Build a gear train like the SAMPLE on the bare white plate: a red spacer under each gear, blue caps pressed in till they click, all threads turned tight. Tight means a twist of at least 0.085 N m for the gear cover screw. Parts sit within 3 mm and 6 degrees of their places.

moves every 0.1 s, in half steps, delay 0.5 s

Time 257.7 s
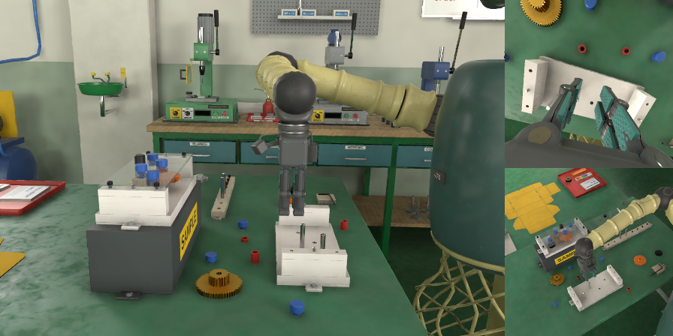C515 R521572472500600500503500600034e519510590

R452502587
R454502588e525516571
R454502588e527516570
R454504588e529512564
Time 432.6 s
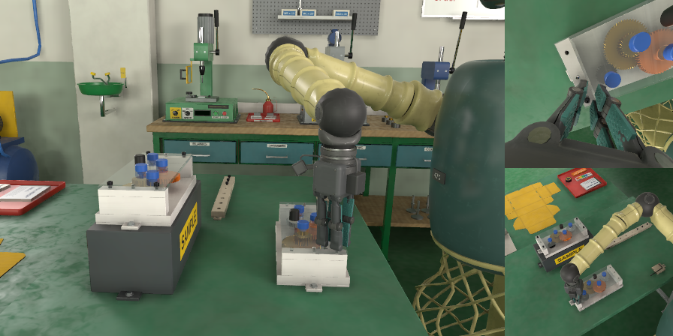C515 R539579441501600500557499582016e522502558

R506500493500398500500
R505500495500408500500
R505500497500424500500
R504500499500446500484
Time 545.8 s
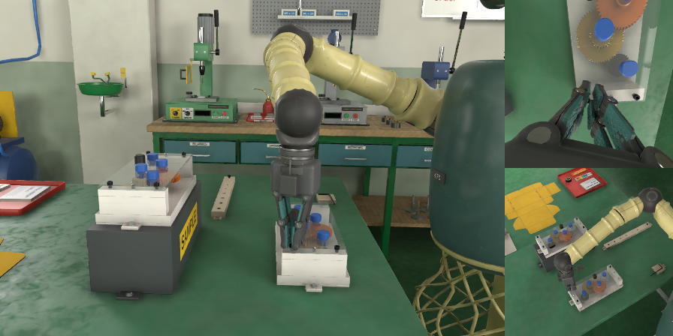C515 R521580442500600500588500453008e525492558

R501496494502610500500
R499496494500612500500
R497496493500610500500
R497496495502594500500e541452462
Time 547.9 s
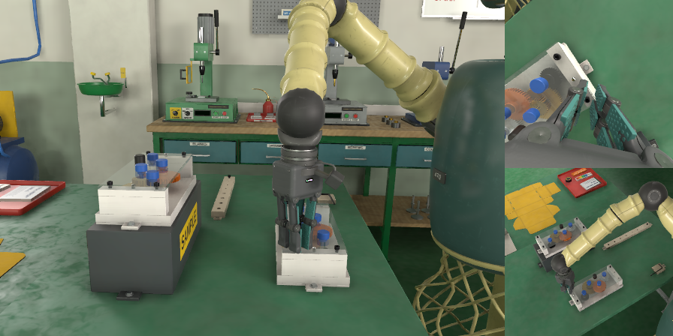C515 R522580438500600501427500432016e542468543

R499502506500394500500
R497502505500394500500
R495500505500396500500
R493500505500398500500
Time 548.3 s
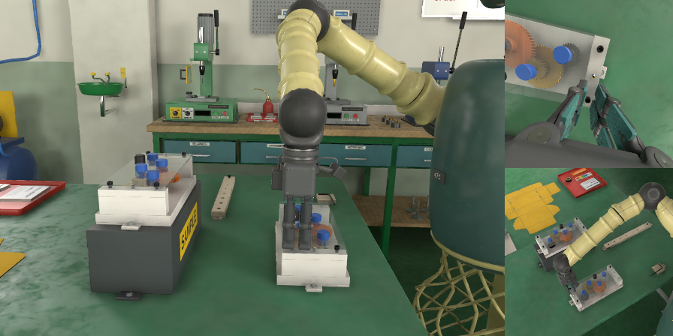C515 R522580440500600501499501400016e533478551

R493500503500398500500
R494502501500398500500
R492502498500400500500
R492500498500400500500
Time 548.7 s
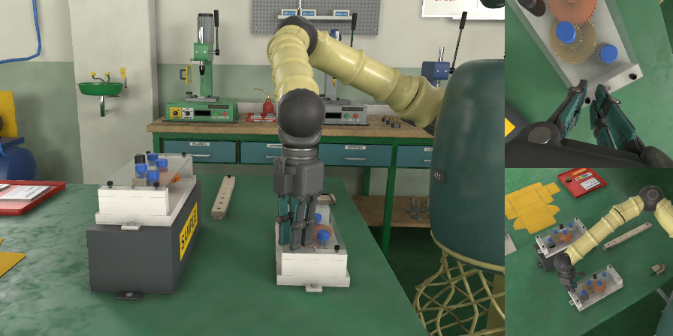C515 R522580442500600500573500431016e527489557

R495500497500400500500
R495500495500398500500
R495502495500398500500
R495502493500400500500
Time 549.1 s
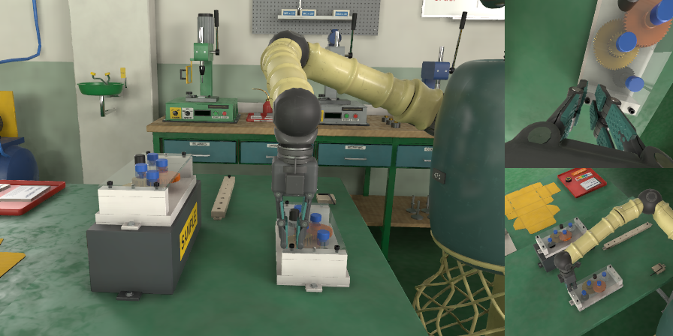C515 R520580442500600500600500504016e523498560

R499502494500400500500
R500500490500398502500
R502500492500398502500
R504500493500400500500
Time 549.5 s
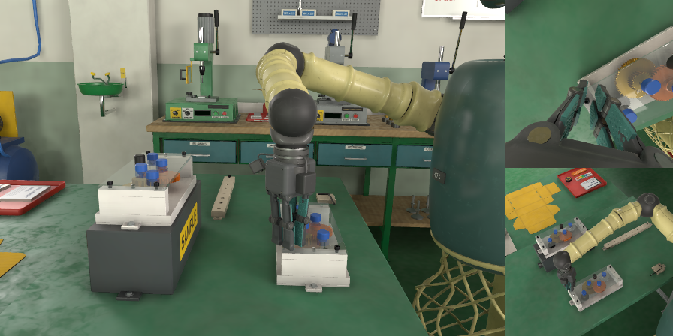C515 R518580442500600500569499573016e520505561

R504500493500400500500
R506502493500406500500
R505500495500422500500
R503498497500446500484
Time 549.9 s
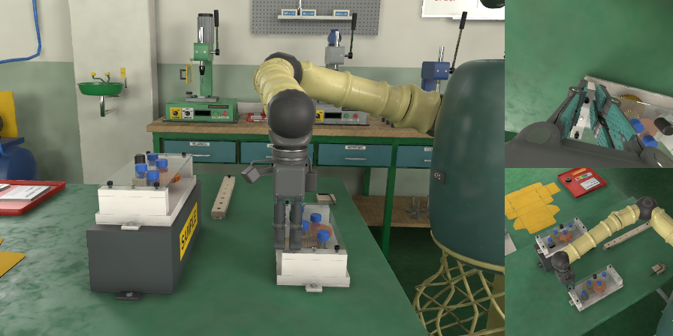C515 R518580440500600500498500600016e519511560

R502500498500476500500
hold
R500500500500500500500
R500500502500512500500
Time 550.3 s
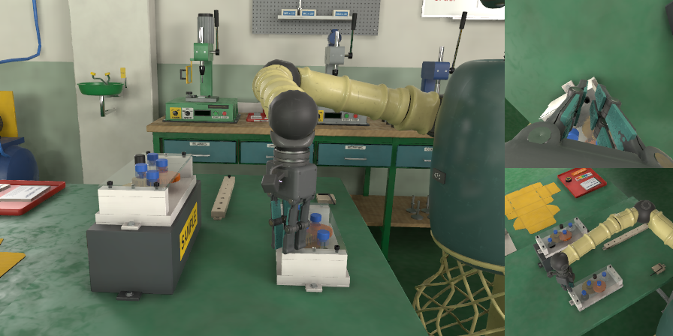C515 R519580439500600501430500571016e518516558

R498500502500536500500e500500502
R497500503500562500500
R495500505500584500500
R496500507502596500500
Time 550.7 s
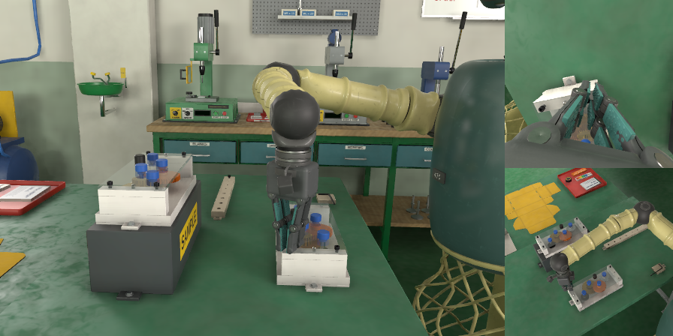C515 R519580438500600501414500552008e518517558

R496500507502602500500
R498500510502602500500
R498500510502600500500
R500500510502600500500
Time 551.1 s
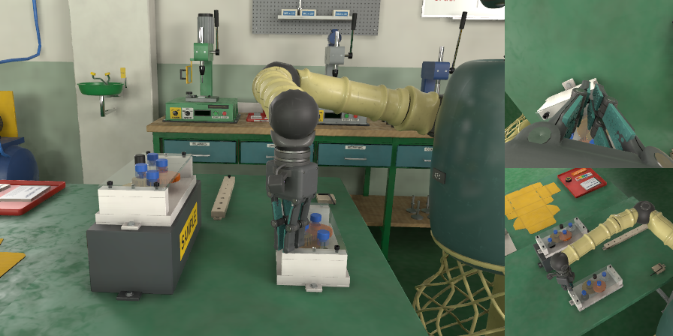C515 R519580439500600500431500572008e518516559

R502500509502600500500
R502500509502602500500
R504500509502602500500
R505498507502600500500
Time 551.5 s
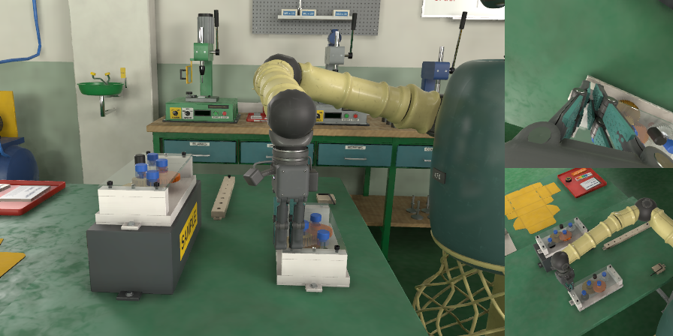C515 R518580440500600500500500600008e519511560

R507498506502600500500e511470498
R507498506502600500500
R507498504502600500500
R508498502502602500500
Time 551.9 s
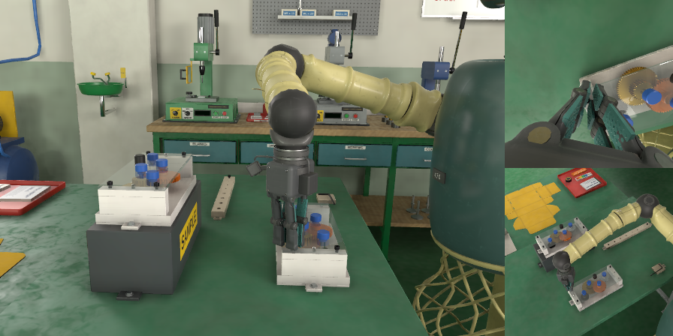C515 R519580441500600500570500571008e520505560

R508498502502602500500
R506498499500602500500
R507498497500604498500
R505498497502606498500
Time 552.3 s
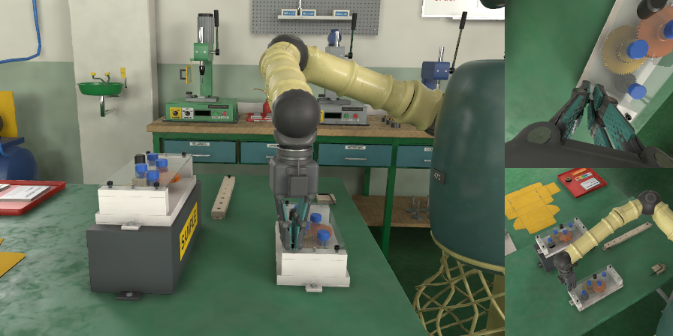C515 R520580442500600500600500502008e523498560

R503498495502606500500
R503496495502608500500
R501496494502610500500
R499496494502612500500
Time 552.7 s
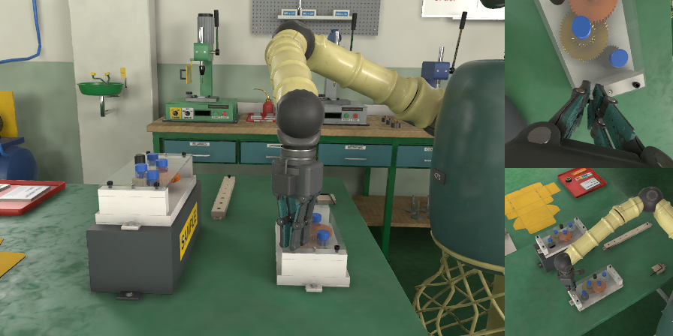C515 R522580441500600500573500431008e527489557

R497496493502610500500e543444463
R497496495500594502500
R497496497502572502510
R498496500502542500507
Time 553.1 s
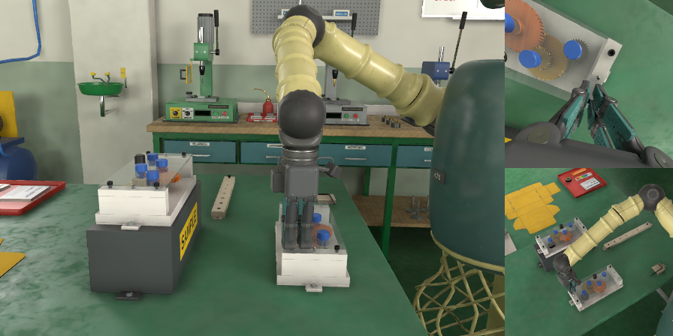C515 R522580440500600500499500400008e532480552

R498496500500516500500
hold
hold
hold
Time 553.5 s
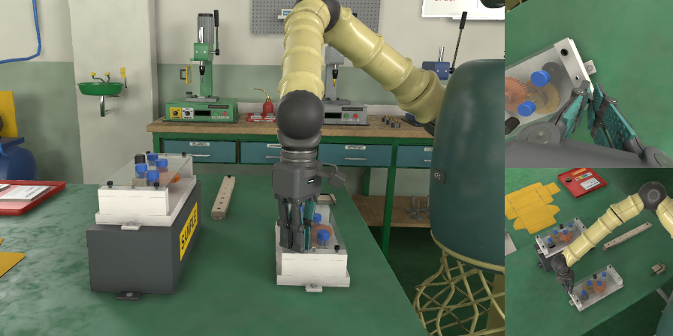C515 R522580438500600500423500436009e542468543

hold
R502500500500476500500
R503500503500450500500
R503502505500428500500
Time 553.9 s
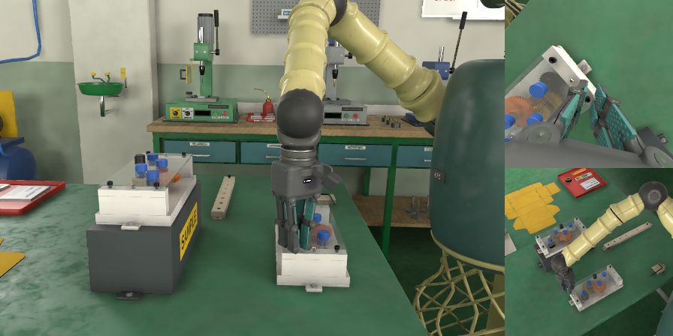C515 R521580438500600500416500446016e543467542

R505502507500410500500
R505500507500402500500
R503500507500400500500
R503502507500402500500
R500502508500406500500
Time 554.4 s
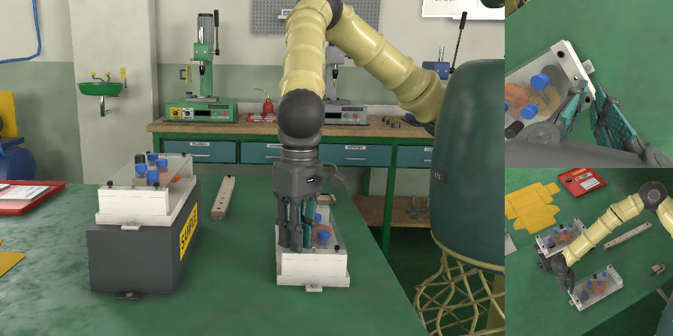C515 R522580439500600500433500426016e541469544

R499500506500420500500
R497500503500440500484
R500500500500468500500
hold
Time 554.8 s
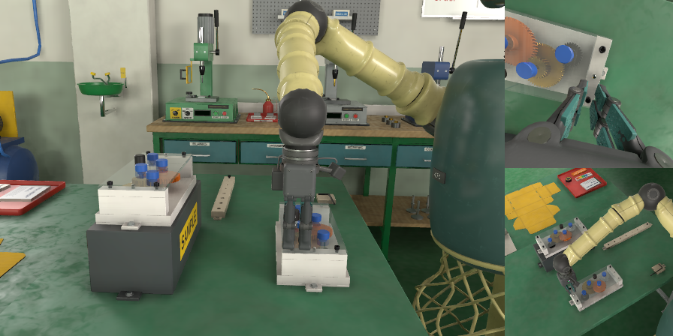C515 R522580440500600501511501401016e531481552

R500500502
R500500502500504500500
R500500500500524500500
R500500498500548500500
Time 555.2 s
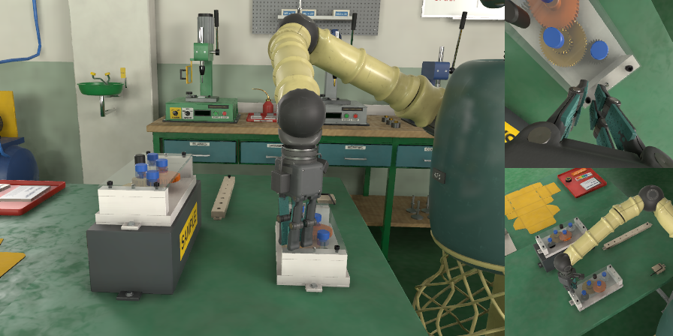C515 R522580441500600500553500415010e528486555

R501500496502572500500
R501500494502592500500
R499500494500602500500
R497498493500604500500
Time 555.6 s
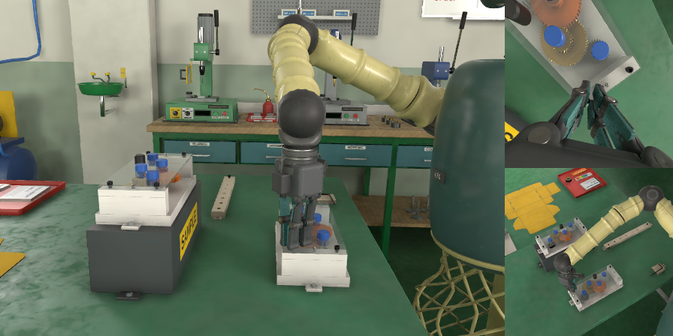C515 R522580441500600500548500412008e528486555

R495498495502602500500
R495498495502598500500
R497498497502582502500
R497498497500560502510e530468476
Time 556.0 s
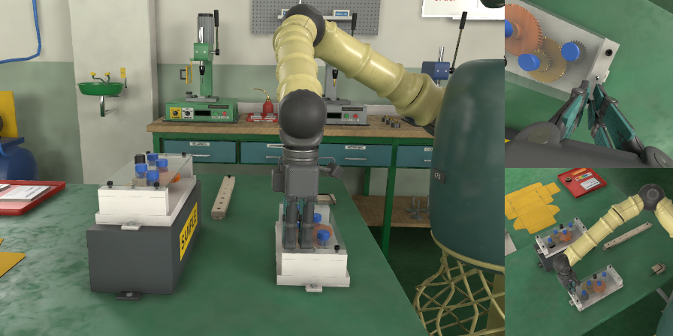C515 R522580440500600500496500400009e532481552

R498498500500534500507
hold
hold
hold
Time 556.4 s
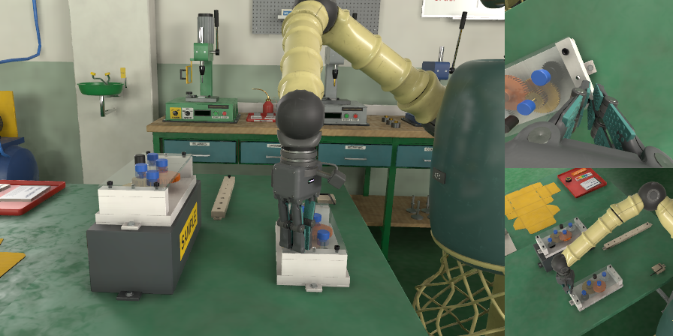C515 R522580439501600500429501429009e538472546

hold
hold
R500476502
R498454508500498500514
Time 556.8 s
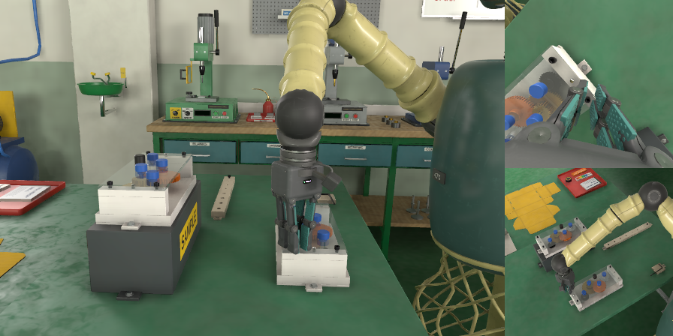C515 R521580438500600500416500446016e542467543

R494442527500492500500
R488446553500486500500
R482470578500478500500
R480496596500470500500
R477510601500468498500
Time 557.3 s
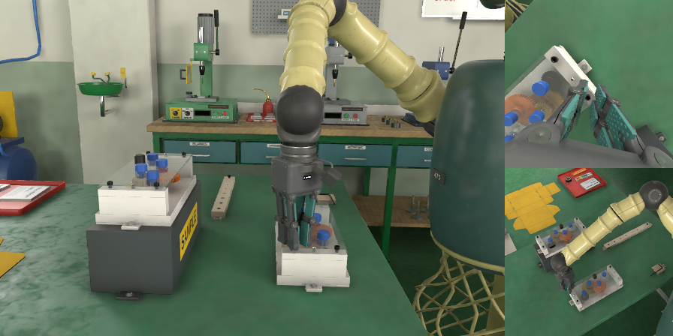C515 R521577439500600500416500446016e543467543

R477512601502470498500
R480512600502470500500
R480512600500468500500
R477512601500470500500
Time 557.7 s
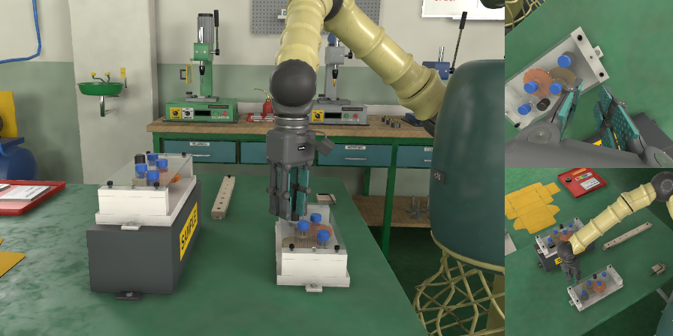C515 R518568455500600500427500432030e542462562

R477512603502470498500
R479512600502470498500
R478512600502470500500
R477514601502470500500
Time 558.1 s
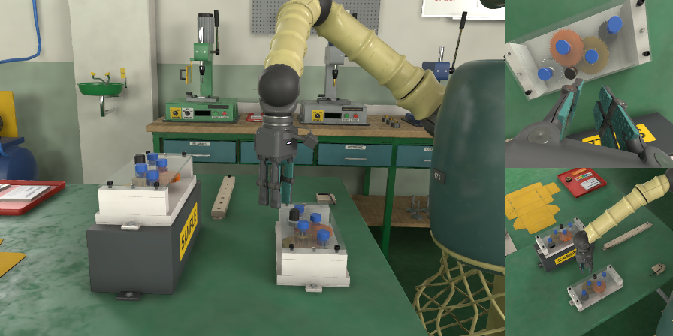C515 R513571475500600500442500418030e540464578

R479514602500470500500
R480512600500468500500
R478510600502470500500
R478512600502470500500
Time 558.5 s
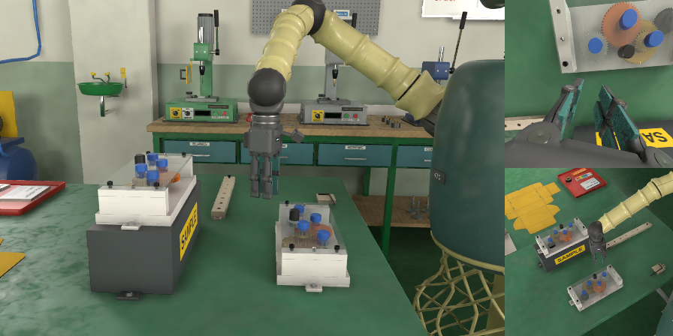C515 R508573497500600500463500407030e540469601

R477512601502470500500e526538584
R477512601502470500500e530540585
R479512602502470498500
R480512600502470498500
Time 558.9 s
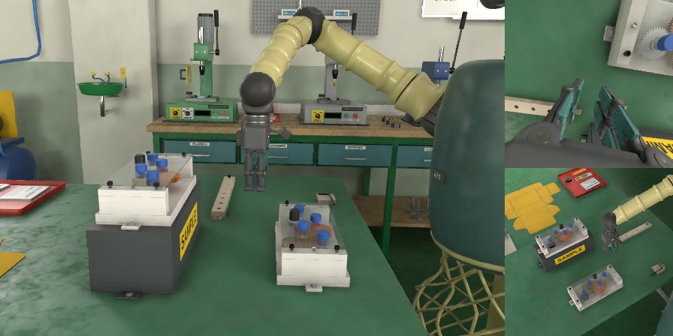C515 R503576520500600500487500401030e544475622

R480512600500470500500
R478512600500470500500
R477512601502470500500
R478512600502470500500
